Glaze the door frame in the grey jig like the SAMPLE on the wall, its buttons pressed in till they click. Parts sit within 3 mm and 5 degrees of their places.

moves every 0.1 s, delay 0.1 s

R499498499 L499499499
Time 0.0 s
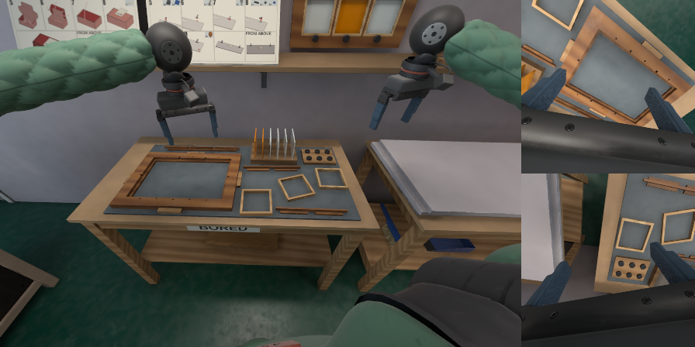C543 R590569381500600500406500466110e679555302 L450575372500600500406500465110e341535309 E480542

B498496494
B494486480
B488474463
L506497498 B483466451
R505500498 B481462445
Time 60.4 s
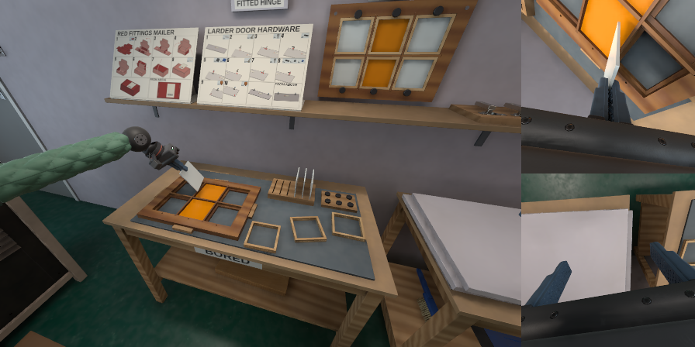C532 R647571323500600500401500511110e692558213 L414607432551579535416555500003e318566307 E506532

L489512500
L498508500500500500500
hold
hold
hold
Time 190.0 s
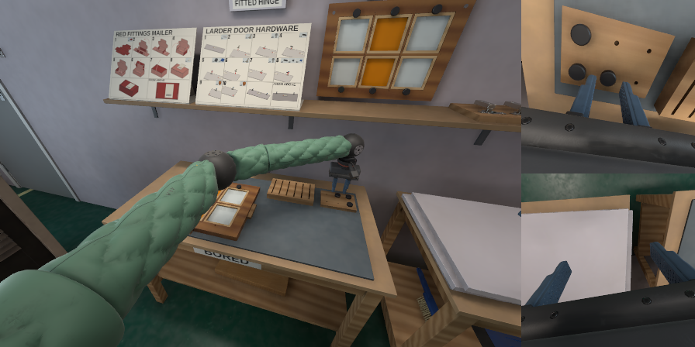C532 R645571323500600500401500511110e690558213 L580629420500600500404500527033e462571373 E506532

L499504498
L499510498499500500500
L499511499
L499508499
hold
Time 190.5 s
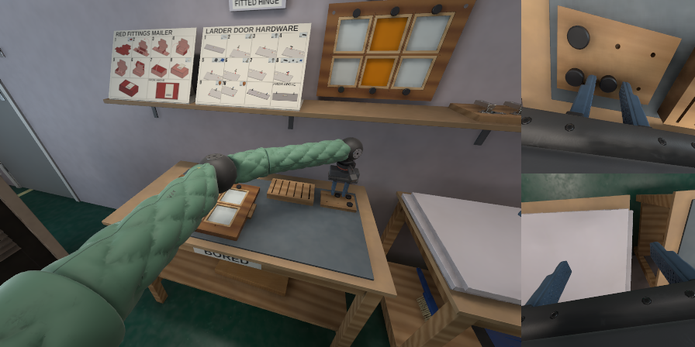C532 R645571323500600500401500511110e690558213 L580633420500600499404500527033e463573372 E506532

L499499499
hold
hold
L499498499500500500466
hold
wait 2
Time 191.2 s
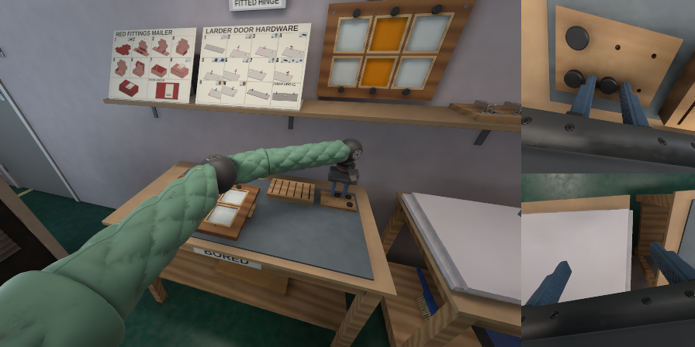C532 R645571323500600500401500511110e690558213 L580633420500600499404500527032e463574372 E506532

hold
hold
L499494499
L499486499
L492479497e497491501
L480476493500500499500e481491504
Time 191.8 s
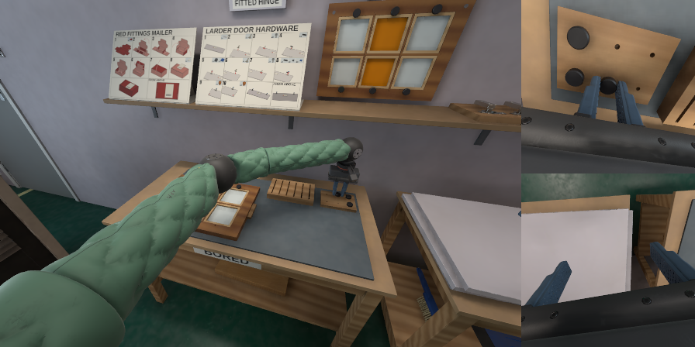C532 R645571323500600500401500511110e690558213 L580631420500600499404500527022e463573372 E506532

L466480489500500498500e465497506
L455490485499500497500e452507505
L449497482498500497500e446510503
L447500482498500497500e446509501
L447499481498500497500
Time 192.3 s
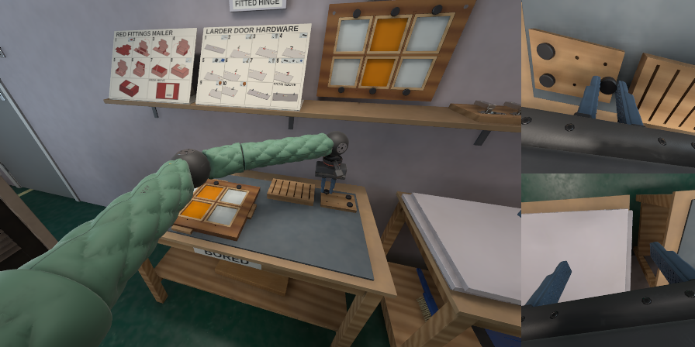C532 R645571323500600500401500511110e690558213 L563624414504600500404504527022e440571376 E506532

L448499481498500497500
L447499481499500497500
L448499482499500497500e450507491
L446500482498500498500e447505488
L448499482498500497500
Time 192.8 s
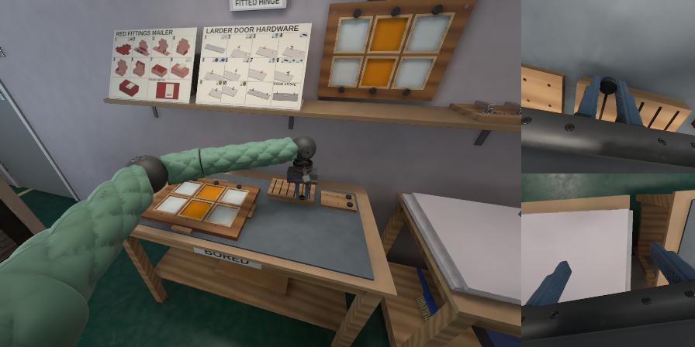C532 R646571323500600500401500511110e690558213 L535624404510600498404510527022e408575373 E506532

L448499482499500497500
L447499482499500497500
L447500482498500497500e450504478
L447500482498500497500
L449499482499500497500
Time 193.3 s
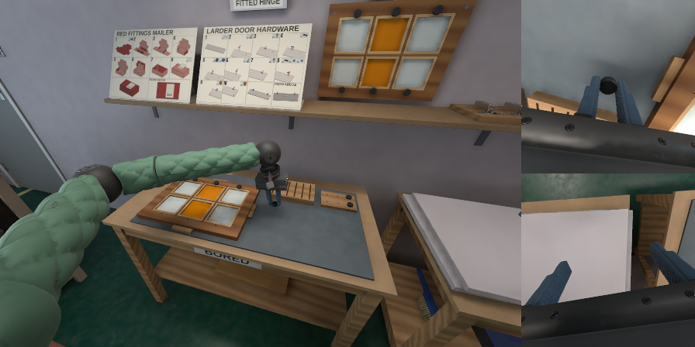C532 R646571323500600500401500511110e691558213 L507624395515599496405516526022e378577362 E506532

L448499482499500498500
L447499482499500498500
L449499482499500497500e454498466
L448499482499500497500e454495463
L448499482499500497500
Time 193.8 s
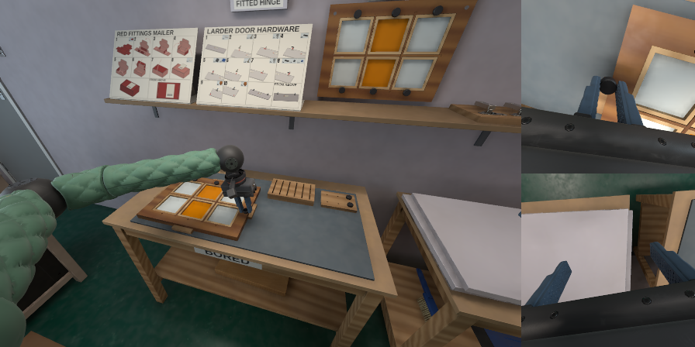C532 R646571323500600500401500511110e691558213 L480624386520598495406521526022e351577345 E506532

L452500483498501497500
L457502485
L467506489499500498500
L482511493
L492510497
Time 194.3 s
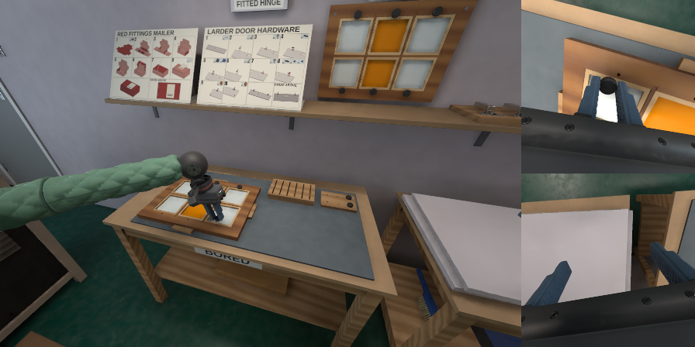C532 R647571323500600500401500511110e691558213 L457626378525597493407526526022e331576325 E506532

hold
hold
hold
L499499499
hold
hold
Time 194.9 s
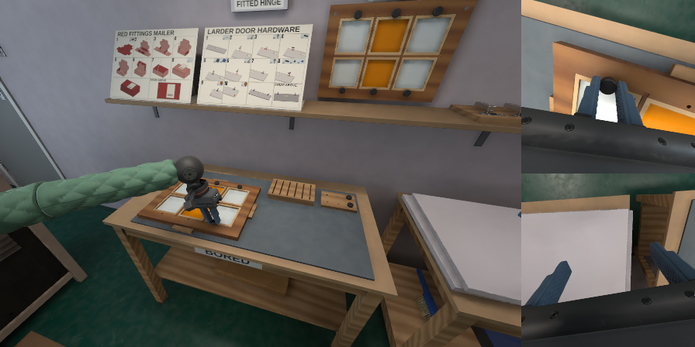C532 R647571323500600500401500511110e691558213 L455629378525597493407526526022e330576323 E506532

L500500499
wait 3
L499500500
L499502500
L499503500
hold
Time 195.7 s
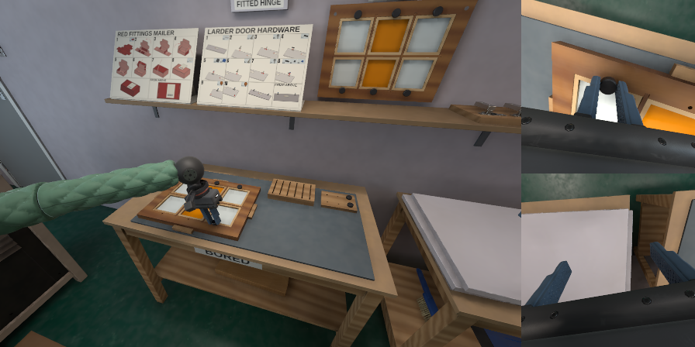C532 R647571323500600500401500511110e691558213 L455629378525597493407526526022e330577323 E506532

L499500500501500503500
L499499499503500509500
L500500499504500513500e515495520
L501501499504500513500
L501501499503500512500
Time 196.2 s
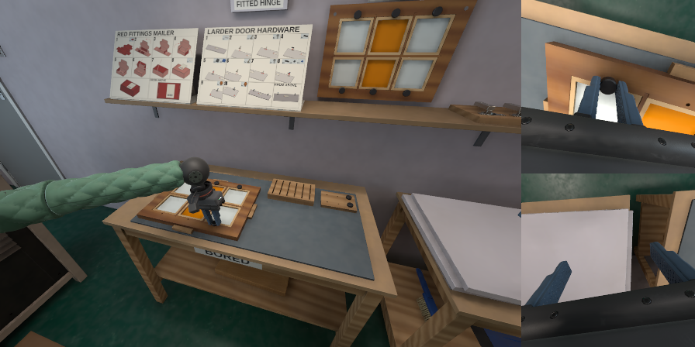C532 R647571323500600500401500511110e691558213 L456630378512599497404512527022e335575330 E506532

L500502499503500510500
L500503499502500506500
L500504499
L500505499
L499506499
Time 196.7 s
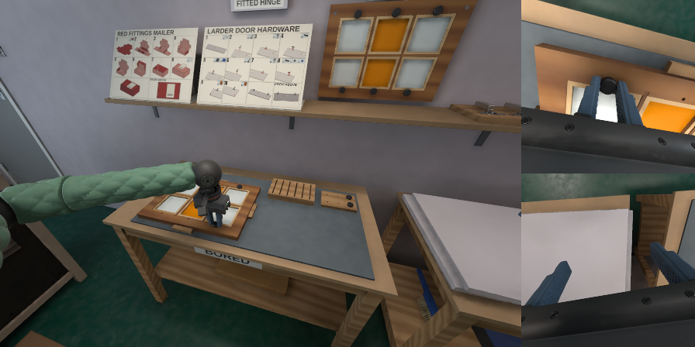C532 R646571323500600500401500511110e691558213 L456632378500600500404500527022e338575334 E506532

hold
L500504499
L500502499
L500500499
hold
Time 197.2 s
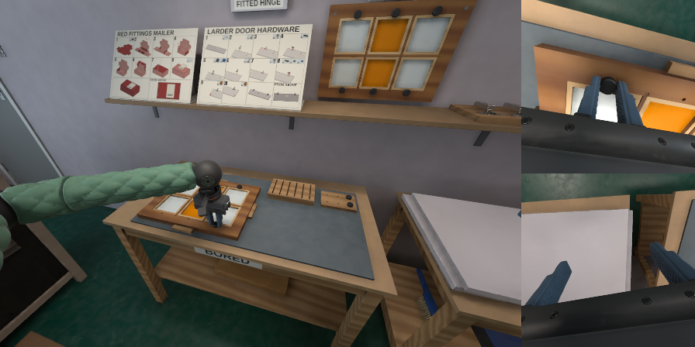C532 R646571323500600500401500511110e691558213 L456632378500600500404500527022e338575334 E506532

hold
L499499499500500500500
hold
hold
hold
L499499499500500500511
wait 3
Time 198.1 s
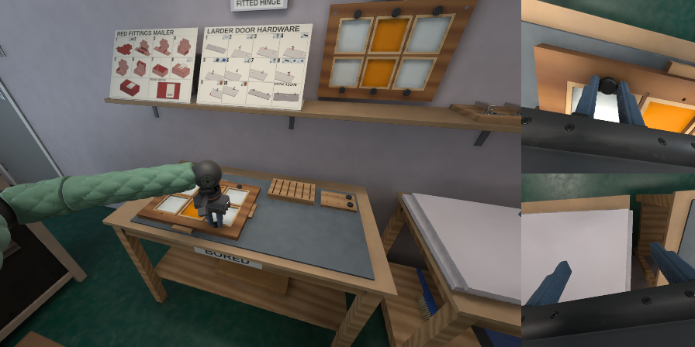C532 R646571323500600500401500511110e691558213 L456632377499600500404499527033e338575333 E506532

L500498499
L500491500
L501483501
L512478503
L526479505
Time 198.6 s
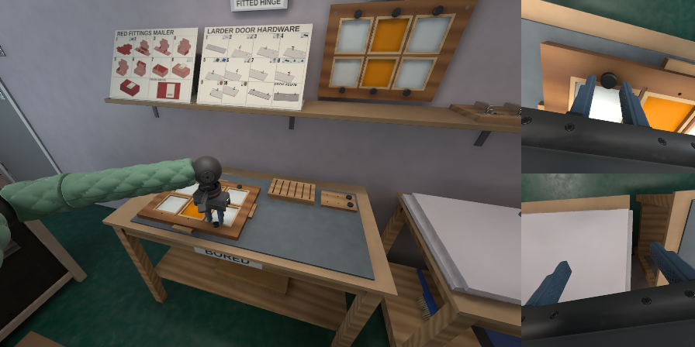C532 R646571323500600500401500511110e691558213 L457627378499600500404499527033e338574334 E506532

L539486508
L547496509e542504536
L552500510e547505537
L554500511e550504536
L552499511
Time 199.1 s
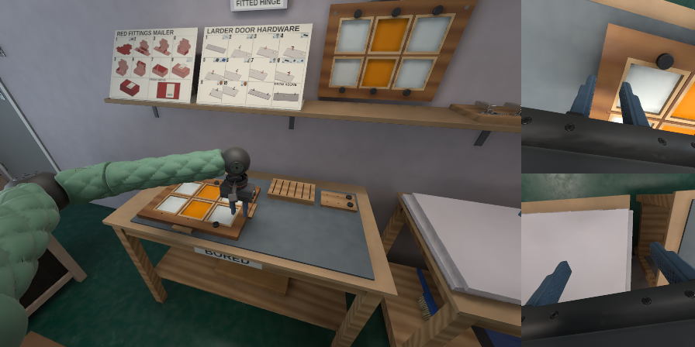C532 R646571323500600500401500511110e691558213 L480623382499600500404499527033e356574350 E506532

L553499510
L552500510
L552500510
L552500510e553502522
L551500510e552501519
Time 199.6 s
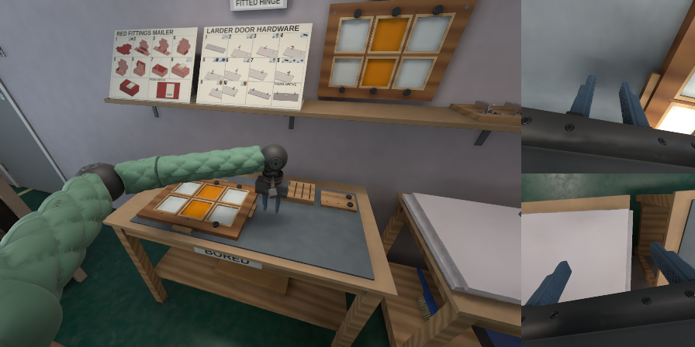C532 R646571323500600500401500511110e691558213 L509624388499600500404499527033e383576365 E506532

L552499511e553501517
L551499511
L552499511
L553499510501500499500
L553499510
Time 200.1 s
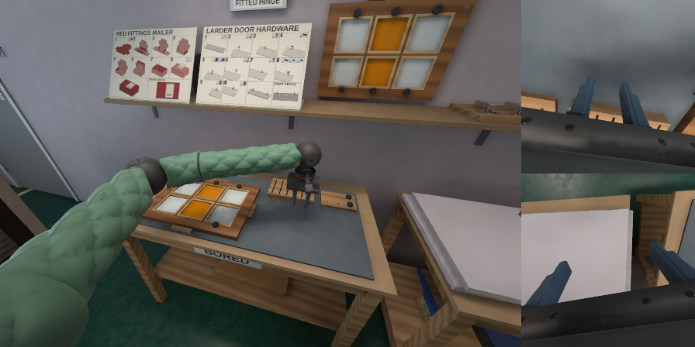C532 R646571323500600500401500511110e690558213 L537625394499600500404499527033e410576373 E506532

L552499511e558498506
L552499511e556498503
L553499511e560497501
L552500510
L552500510
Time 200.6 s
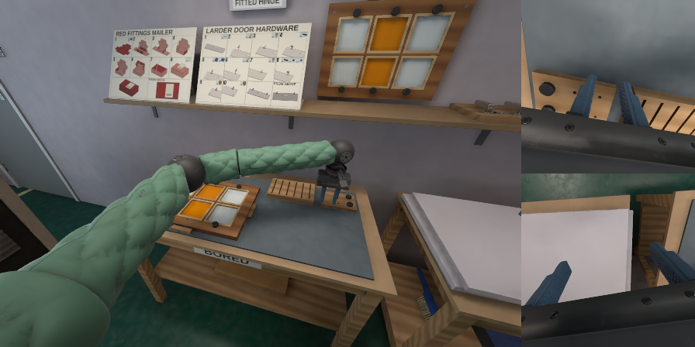C532 R645571323500600500401500511110e690558213 L565625400499600500404499527033e439575375 E506532

L547503509
L540505508
L528505506
L518503504
L508501502e515501496
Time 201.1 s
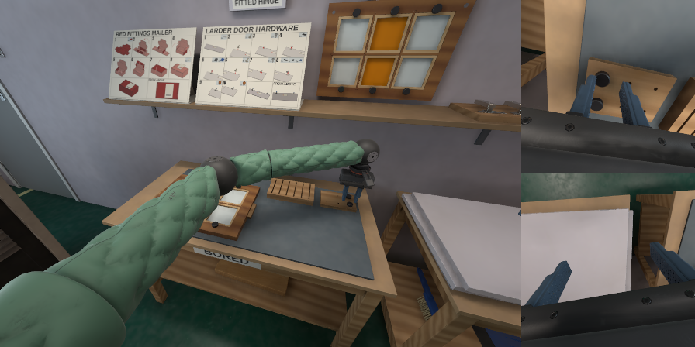C532 R645571323500600500401500511110e690558213 L586628405499600500404499527033e463575372 E506532

Le509499498
hold
hold
hold
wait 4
L499504499
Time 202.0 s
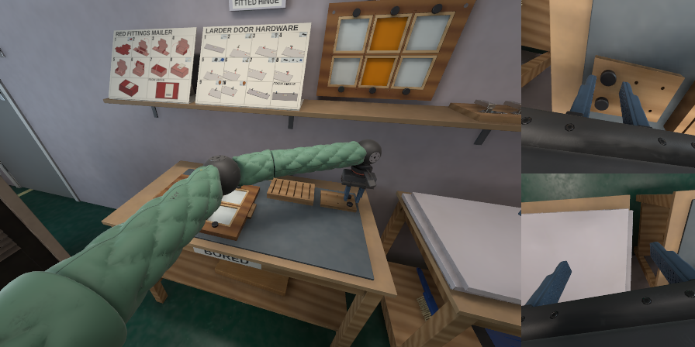C532 R645571323500600500401500511110e690558213 L588628405500600500404500527033e466574372 E506532

L499510499
L499511499
L499508499
L499503499500500499500
hold
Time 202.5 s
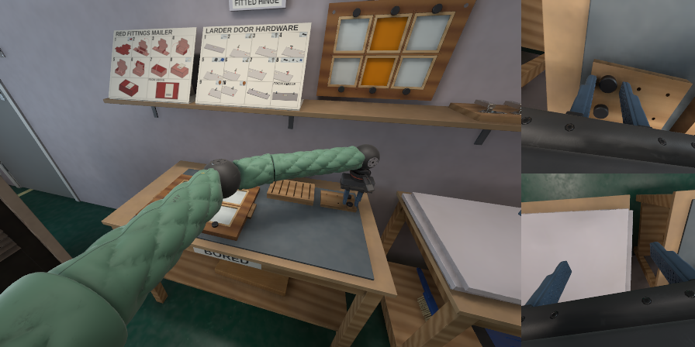C532 R645571323500600500401500511110e690558213 L588633405500600500404500527033e466577371 E506532

hold
hold
L499498499500500500466
hold
hold
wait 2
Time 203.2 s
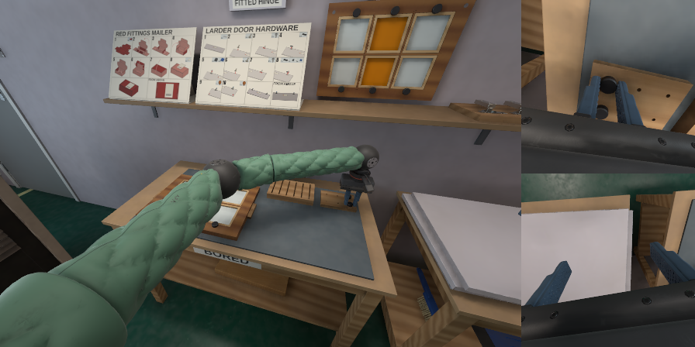C532 R645571323500600500401500511110e690558213 L588633405500600500404500527023e465578371 E506532

hold
L499497499
L499490499
L497482499
L485477498500500499500
L470478496e473494506
L456486495499500498500e458499507
